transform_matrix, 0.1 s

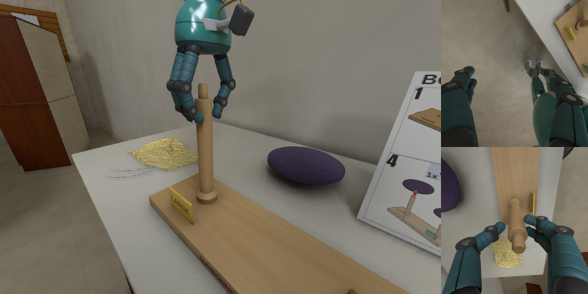R 495 26 203, 0 2 -100, -69 72 2, 31, tips 0 -24 145, 12 24 146, -12 24 147. L 351 344 353, 0 0 -100, 1 -100 0, 126, tips 0 75 145, 12 -74 147, -12 -74 147. Base. Head 0 23. Camera 200 0 265, 92 0 -40, 0 -100 0
right matrix: -0.722 -0.692 -0.005 0.495 -0.692 0.722 0.020 0.026 -0.011 0.018 -1.000 0.203; gripper: 0.031; thumb: 0.000 -0.024 0.145; index: 0.012 0.024 0.146; middle: -0.012 0.024 0.147
left matrix: 1.000 0.006 -0.003 0.351 0.006 -1.000 -0.002 0.344 -0.003 0.002 -1.000 0.353; gripper: 0.126; thumb: 0.000 0.075 0.145; index: 0.012 -0.074 0.147; middle: -0.012 -0.074 0.147
base: 0.000 0.000 0.000
head: 0.002 0.406

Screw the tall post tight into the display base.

right matrix: -0.726 -0.688 -0.005 0.495 -0.688 0.726 0.019 0.026 -0.010 0.017 -1.000 0.203; gripper: 0.025; thumb: 0.000 -0.019 0.145; index: 0.012 0.020 0.146; middle: -0.012 0.019 0.147
